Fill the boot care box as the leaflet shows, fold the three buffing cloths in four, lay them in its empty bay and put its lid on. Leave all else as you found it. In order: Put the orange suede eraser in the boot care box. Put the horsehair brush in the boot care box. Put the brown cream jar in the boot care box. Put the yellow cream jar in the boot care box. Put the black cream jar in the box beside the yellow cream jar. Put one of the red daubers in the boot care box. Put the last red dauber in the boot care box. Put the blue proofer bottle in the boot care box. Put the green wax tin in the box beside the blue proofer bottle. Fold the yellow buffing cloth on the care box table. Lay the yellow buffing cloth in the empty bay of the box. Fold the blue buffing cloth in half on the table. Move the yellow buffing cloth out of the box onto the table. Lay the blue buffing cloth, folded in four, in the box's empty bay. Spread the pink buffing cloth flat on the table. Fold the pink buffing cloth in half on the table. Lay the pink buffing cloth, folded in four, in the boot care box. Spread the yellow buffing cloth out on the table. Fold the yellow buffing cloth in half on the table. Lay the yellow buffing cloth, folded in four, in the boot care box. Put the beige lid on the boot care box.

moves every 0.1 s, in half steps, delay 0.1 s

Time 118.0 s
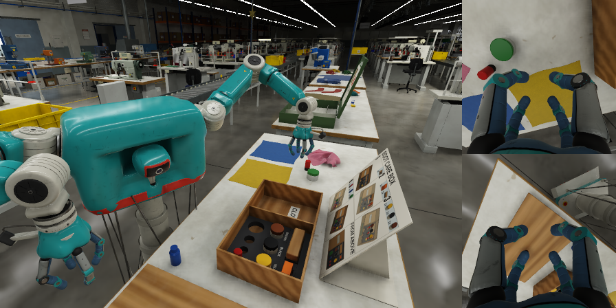C526 R422602335500600500557500582048t500470623i531500623m500531623r469500623e350546323 L579613494499600498497498400044t500529623i528500623m500471624r472500623e525526531

L550498580502508498500
L550498578502506498500
L548498575502506498500
L542504564502508500500
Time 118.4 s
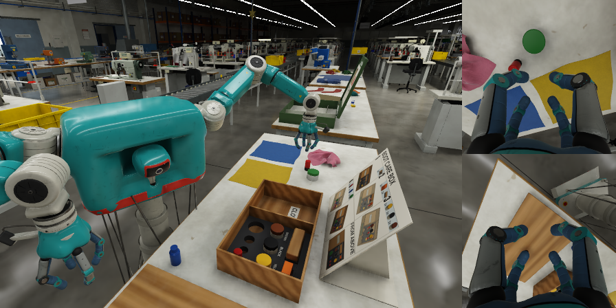C526 R422602335500600500557500582048t500470623i531500623m500531623r469500623e350546323 L591613513500600499492499400044t500529623i528500623m500471624r472500623e528529531

L533514553502506500500
L523524536502504498500
L513532522
L506538513
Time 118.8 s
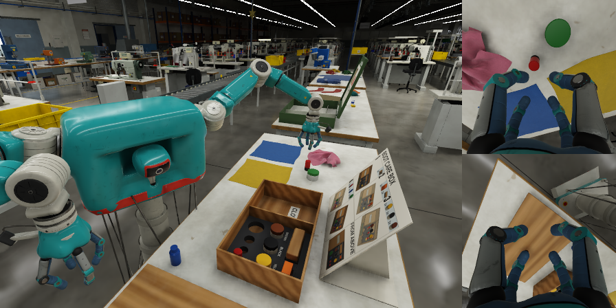C526 R422602335500600500557500582048t500470623i531500623m500531623r469500623e350546323 L597618521500600500488500401044t500529623i528500623m500471624r472500623e532532529

L503542506
L502542502
L500540502
L498530502
